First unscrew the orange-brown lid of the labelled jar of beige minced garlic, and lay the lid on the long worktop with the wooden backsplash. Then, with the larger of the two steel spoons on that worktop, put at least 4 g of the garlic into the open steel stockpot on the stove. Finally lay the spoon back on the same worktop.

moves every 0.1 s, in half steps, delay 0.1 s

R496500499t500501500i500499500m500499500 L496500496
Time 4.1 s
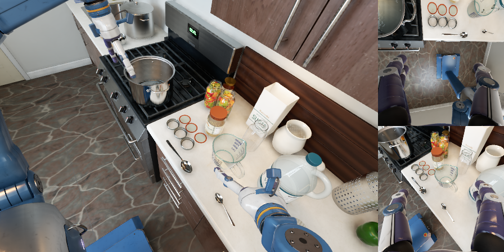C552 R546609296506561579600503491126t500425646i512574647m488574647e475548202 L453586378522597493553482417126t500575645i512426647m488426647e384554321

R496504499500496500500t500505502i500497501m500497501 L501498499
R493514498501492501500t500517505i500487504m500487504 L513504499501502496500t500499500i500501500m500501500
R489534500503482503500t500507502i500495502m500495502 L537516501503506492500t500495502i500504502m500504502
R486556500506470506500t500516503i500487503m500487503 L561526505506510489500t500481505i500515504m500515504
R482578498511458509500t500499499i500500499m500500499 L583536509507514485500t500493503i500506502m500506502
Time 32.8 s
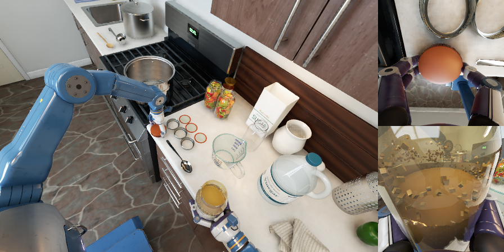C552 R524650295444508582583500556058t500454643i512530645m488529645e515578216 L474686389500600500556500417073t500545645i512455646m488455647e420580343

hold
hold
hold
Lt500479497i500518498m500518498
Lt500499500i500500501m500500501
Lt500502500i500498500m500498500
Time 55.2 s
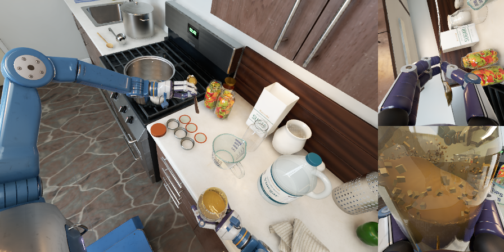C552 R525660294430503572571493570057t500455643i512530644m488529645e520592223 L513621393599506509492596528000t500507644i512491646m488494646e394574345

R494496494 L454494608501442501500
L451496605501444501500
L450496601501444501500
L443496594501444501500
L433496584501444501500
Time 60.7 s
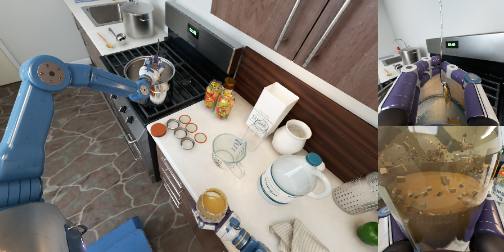C552 R525660294430502572571494570057t500455643i512530644m488529645e521593223 L470625450523494597596517478000t500507644i512492646m488493646e400580349

hold
hold
hold
hold
hold
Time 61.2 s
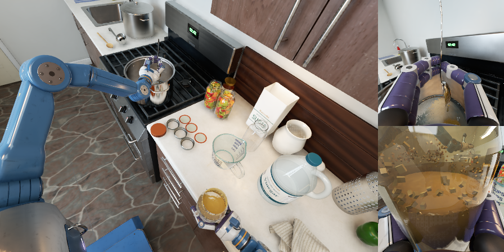C552 R525660294430502572571494570057t500455643i512530644m488529645e521593223 L470625450523494597596517478000t500507644i512492646m488493646e400580349

hold
hold
hold
hold
hold
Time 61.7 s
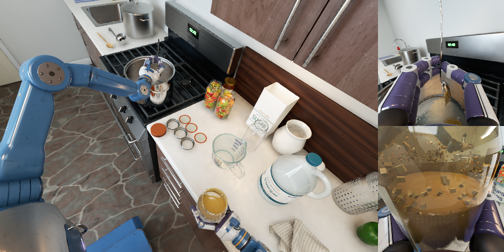C552 R525660294430502572571494570057t500455643i512530644m488529645e521593223 L470625450523494597596517478000t500507644i512492646m488493646e400580349

hold
hold
hold
hold
hold
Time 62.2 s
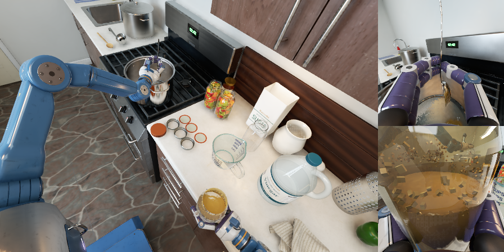C552 R525660294430502572571494570057t500455643i512530644m488529645e521593223 L470625450523494597596517478000t500507644i512492646m488493646e400580349

hold
hold
hold
hold
hold
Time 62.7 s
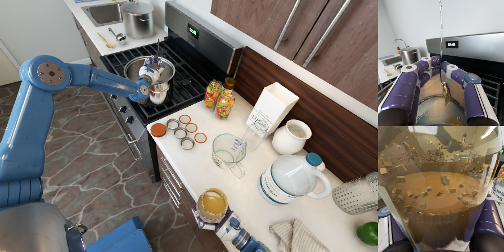C552 R525660294430502572571494570057t500455643i512530644m488529645e521593223 L470625450523494597596517478000t500507644i512492646m488493646e400580349

hold
hold
hold
hold
hold
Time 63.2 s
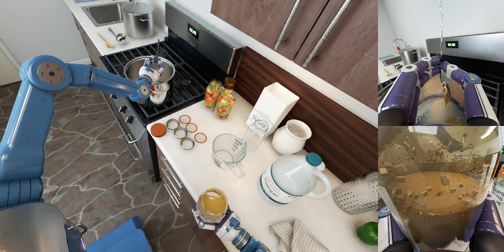C552 R525660294430502572571494570057t500455643i512530644m488529645e521593223 L470625450523494597596517478000t500507644i512492646m488493646e400580349

Lm500509496
hold
hold
hold
hold
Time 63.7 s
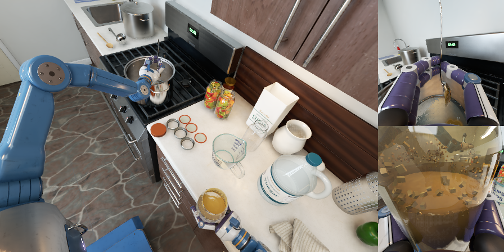C552 R525660294430502572571494570057t500455643i512530644m488529645e521593223 L470625450523494597596517478000t500507644i512492646m488493646e400580349

hold
hold
hold
L490494498503498509500
R497494497500500497500 L490492498504498521500
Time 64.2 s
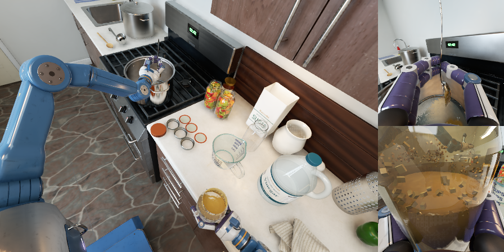C552 R525660294430502572571494570057t500455643i512530644m488529645e521593223 L470625450523494597596518478000t500507644i512492646m488493646e400580349

R499494499500500494500 L490490498506500538500
R499494501500500492500 L489486497509500555500
R500492503502500490500 L489482497511500570500
R501490504503500489500 L489480497514500578500
R503490503503500489500 L490482498514500581500
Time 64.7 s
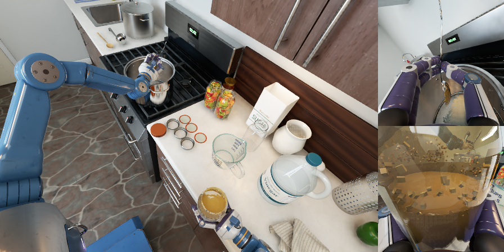C552 R526659295430504571571489570057t500455643i512530644m488529645e520592223 L469622450525497597579558481000t500507644i512492646m488493646e398579349

R504492504503500489500 L490482498514500584500
R503492506503502489500 L492482497513500582500
R501492504503502489500 L493480496516500579500
R500490503503500489500 L502472490520502570500
R501490504503500489500 L514464480526508558500
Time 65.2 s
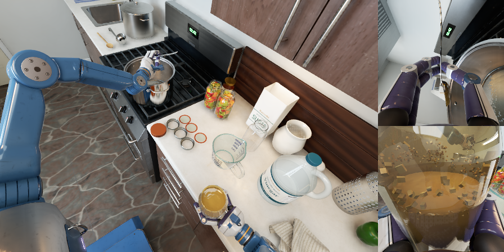C552 R527658297431508572570480569057t500455643i512530644m488529645e519591223 L470619450526502597521598493000t500507644i512492646m488493646e395576347

R501492504503500489500 L536452465532516542500
R503492503503500489500 L553444451538526525500
R503492503503500489500 L566442436538534511500
R503490503503502489500 L571444423537540503500
R501490504502502487500 L569450414535544499500
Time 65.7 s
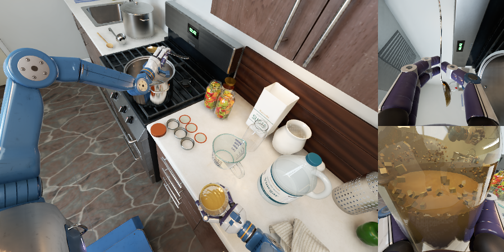C552 R529657298432512572567472568057t500455643i512530644m488529645e519590224 L484606438545483587496598521000t500507644i512492646m488493646e397573344

R501490504502500487500 L568458406531548498500
R501490504503500489500 L566468398528550498500
R501492504502500490500 L560474395526550498500
R503492503502500490500 L553482391523550500500
R503492503503500489500 L547488388520550500500
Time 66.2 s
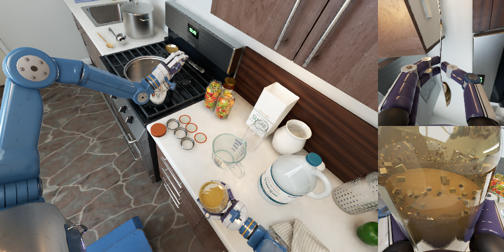C552 R530656300433516572564464568057t500455643i512530644m488529645e517588224 L503597413575463556511589544000t500507644i512492646m488493646e399571342

R501490504503500489500 L539494382517552500500
R501490504503500489500 L533502376514554503500
R501490504503502489500 L523508375513556504500
R501490504503502489500 L516512376511554506500
R501490504503500489500 L508518376510554507500
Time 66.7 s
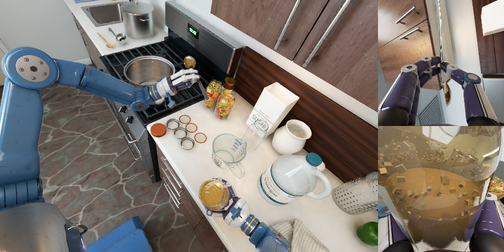C552 R532655302435519573561456566057t500455643i512530644m488529645e517587224 L514598381591461513530584546000t500507644i512492646m488493646e401569340

R501490504503500489500 L499524376508556511500
R503492503503500489500 L491530375507556513500
R501492504503500489500 L481530379505554514500
R501492504503500489500 L472534382504554516500
R501490504503500489500 L464538385503556517500
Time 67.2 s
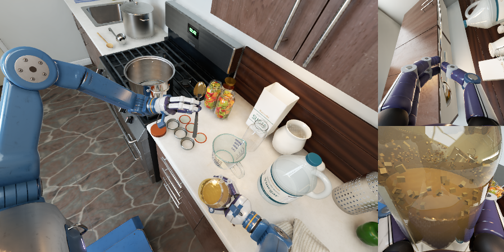C552 R533654304436522574556449565057t500455643i512530644m488529645e516586225 L513605349590470468541584535000t500507644i512492646m488493646e402567338

R501490504502502487500 L454542389502556520500
R500490506502502487500 L445544392502556523500
R496488513503500486500 L437544397502556526500
R491486520505500485500 L428546403504554527500
R485484531506500483500 L418548409504554530500
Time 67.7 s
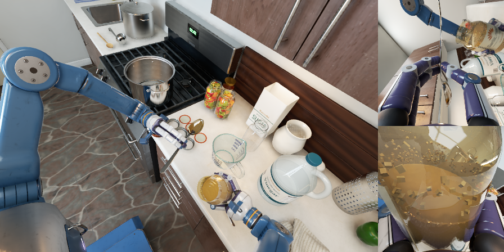C552 R534653307439527575551441563057t500455643i512530644m488529645e514584226 L501617321568486428537591518000t500507644i512492646m488493646e404566336

R481484538506500480500 L412544421505554531500
R479484542506500480500 L414540433505550531500
R479484542506500480500 L420536443505544528500
R481482538507500482500 L439526459504532521500
R484482532506500483500 L457516475503522514500
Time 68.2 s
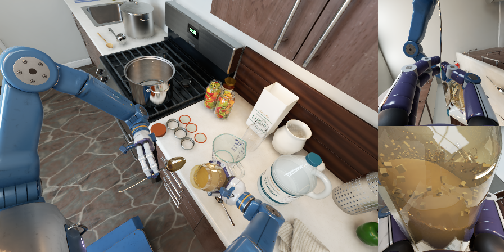C552 R531650318443532576540430559057t500455643i512530644m488529645e508582232 L480628302535503406520598510000t500507644i512492646m488493646e406565334

R485484522505500485500 L476506490503512509500
R487486518503502486500 L487502496501504504500
R488488514503500489500
R491488511503500492500
R491490506
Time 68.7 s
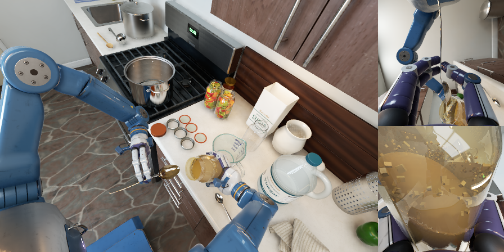C552 R529648325447535578532424556057t500455643i512530644m488529645e503580236 L477630300528505404515598510000t500507644i512492646m488493646e407564333

R493492501500500497500
L496496499
hold
hold
hold
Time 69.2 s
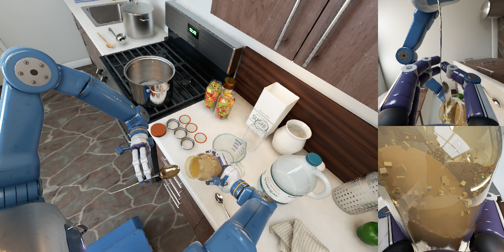C552 R529648326448535578531423555057t500455643i512530644m488529645e502580237 L477630300528505404515598510000t500507644i512492646m488493646e407564333

hold
hold
hold
hold
hold
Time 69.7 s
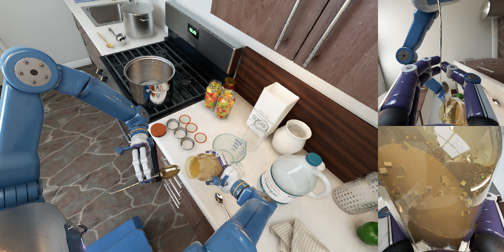C552 R529648326448535578531423555057t500455643i512530644m488529645e502580237 L477630300528505404515598510000t500507644i512492646m488493646e407564333

hold
hold
hold
hold
hold
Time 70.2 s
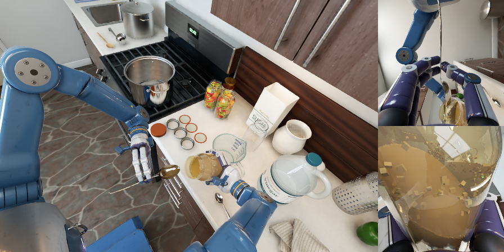C552 R529648326448535578531423555057t500455643i512530644m488529645e502580237 L477630300528505404515598510000t500507644i512492646m488493646e407564333

hold
hold
hold
hold
hold
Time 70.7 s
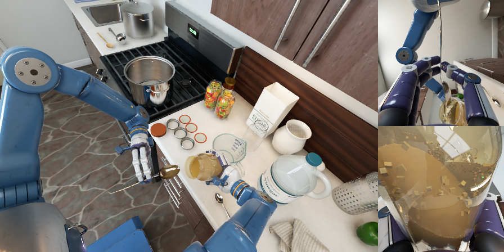C552 R529648326448535578531423555057t500455643i512530644m488529645e502580237 L477630300528505404515598510000t500507644i512492646m488493646e407564333

hold
hold
hold
hold
hold
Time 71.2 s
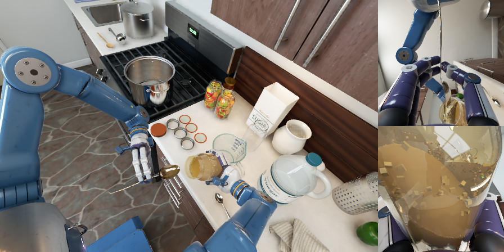C552 R529648326448535578531423555057t500455643i512530644m488529645e502580237 L477630300528505404515598510000t500507644i512492646m488493646e407564333

hold
hold
hold
hold
hold
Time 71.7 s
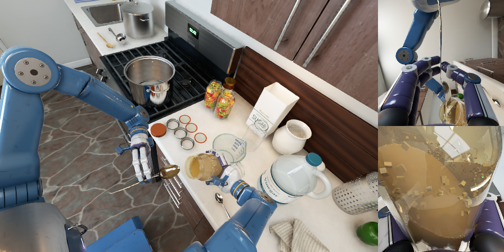C552 R529648326448535578531423555057t500455643i512530644m488529645e502580237 L477630300528505404515598510000t500507644i512492646m488493646e407564333

hold
hold
hold
hold
hold
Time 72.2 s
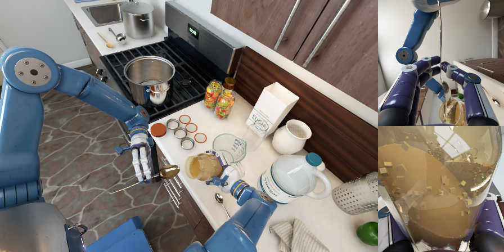C552 R529648326448535578531423555057t500455643i512530644m488529645e502580237 L477630300528505404515598510000t500507644i512492646m488493646e407564333

hold
hold
hold
hold
hold
